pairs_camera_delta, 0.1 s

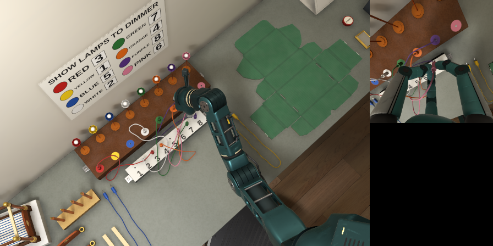R 8 -62 1380, -4 13 99, 92 39 -1, 4, tips 0 -7 150, 16 9 152, -5 3 149. Base. Camera 2211, 0 -30 -96

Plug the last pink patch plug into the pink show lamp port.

position x=+24 y=-38 z=+18 rotation rx=-6.7 ry=-1.0 rz=+16.5 grip=+30 thumb thumb_x=+0 thumb_y=+26 thumb_z=-19 index index_x=-37 index_y=-21 index_z=-32 middle middle_x=+32 middle_y=-19 middle_z=-32
